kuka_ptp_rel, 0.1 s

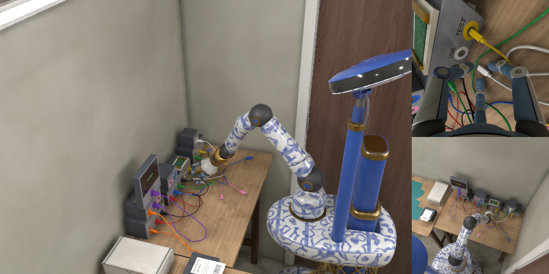R joints 16 37 -11 114 123 20 47, 606 -192 862, 65 -7 -76, -75 10 -66, 33, tips 0 -22 147, 22 13 147, -23 13 147. Torso joints 507. Base. Camera 140 1453 2189, 20 -82 -54, -98 -21 -4

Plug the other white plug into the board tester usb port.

PTP_REL {A1 2.64, A2 0.43, A3 2.02, A4 -1.17, A5 -6.11, A6 0.93, A7 2.65}
GRIP(25.5)
SET_index({index_x -1.7, index_y -1.8, index_z -0.1})
SET_middle({middle_x 2.2, middle_y -1.3, middle_z -0.1})
